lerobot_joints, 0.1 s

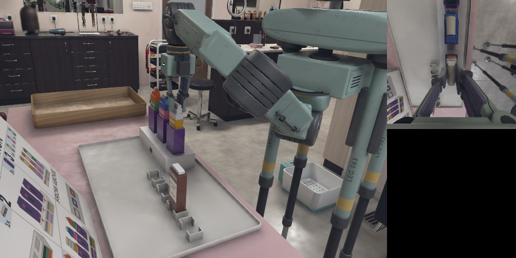R joints -17 116 61 117 54 101 -5, 442 -274 1056, 0 -1 -100, -96 27 -1, 17. Torso joints 619. Base. Camera 978 371 1343, -63 -67 -40, -74 67 5
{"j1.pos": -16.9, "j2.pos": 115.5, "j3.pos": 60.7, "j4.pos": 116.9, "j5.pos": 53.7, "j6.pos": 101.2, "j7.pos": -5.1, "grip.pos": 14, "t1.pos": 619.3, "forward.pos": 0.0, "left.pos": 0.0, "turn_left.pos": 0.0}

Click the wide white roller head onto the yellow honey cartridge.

{"j1.pos": -17.0, "j2.pos": 114.7, "j3.pos": 62.0, "j4.pos": 118.0, "j5.pos": 54.6, "j6.pos": 100.2, "j7.pos": -5.2, "grip.pos": 7, "t1.pos": 618.0, "forward.pos": 0.0, "left.pos": 0.0, "turn_left.pos": 0.0}
